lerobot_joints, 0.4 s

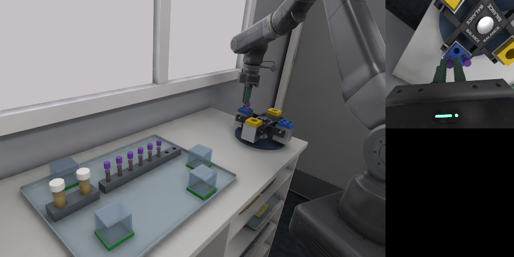R joints 1 51 64 -1 65 -70, 670 -77 954, 0 -1 -100, -93 36 -1, 14. Torso joints 484. Base. Camera -130 561 1264, 81 -41 -42, -41 -91 8
{"j1.pos": 0.9, "j2.pos": 50.9, "j3.pos": 63.9, "j4.pos": -0.7, "j5.pos": 64.9, "j6.pos": -69.7, "grip.pos": 13, "t1.pos": 484.2, "forward.pos": 0.0, "left.pos": 0.0, "turn_left.pos": 0.0}

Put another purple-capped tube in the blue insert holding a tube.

{"j1.pos": 0.9, "j2.pos": 51.0, "j3.pos": 63.9, "j4.pos": -0.7, "j5.pos": 64.9, "j6.pos": -69.6, "grip.pos": 26, "t1.pos": 484.2, "forward.pos": 0.0, "left.pos": -0.1, "turn_left.pos": 0.0}
